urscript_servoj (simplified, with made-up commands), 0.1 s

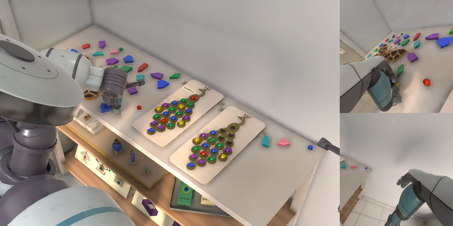R joints -22 112 44 113 73 -52 51, 719 -381 264, 0 0 -100, 100 0 0, 119, tips 21 -14 152, 30 130 154, 6 130 155. L joints 66 74 -63 120 37 -98 123, 559 491 4, 0 0 -100, -22 -98 0, 2, tips 24 -40 133, 27 -72 135, 9 -53 89. Torso joints 448. Base. Camera 2 -543 1083, 45 56 -69, 77 -64 -1
right: servoj([-0.3876, 1.9630, 0.7743, 1.9743, 1.2687, -0.9004, 0.8896])
right: rq_move(0)
right: set_thumb([0.021, -0.014, 0.152])
right: set_index([0.030, 0.130, 0.154])
right: set_middle([0.006, 0.130, 0.155])
left: servoj([1.1467, 1.2892, -1.0922, 2.0907, 0.6451, -1.7158, 2.1523])
left: rq_move(250)
left: set_thumb([0.024, -0.040, 0.133])
left: set_index([0.027, -0.072, 0.135])
left: set_middle([0.009, -0.053, 0.089])
set_torso([0.448])
set_base([0.000, 0.000, 0.0000])

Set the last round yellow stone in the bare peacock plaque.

left: servoj([1.1535, 1.2923, -1.0837, 2.0983, 0.6544, -1.7273, 2.1465])
left: rq_move(255)
left: set_thumb([0.025, -0.047, 0.131])
left: set_index([0.028, -0.066, 0.132])
left: set_middle([0.009, -0.053, 0.086])
set_base([0.000, 0.000, -0.0001])
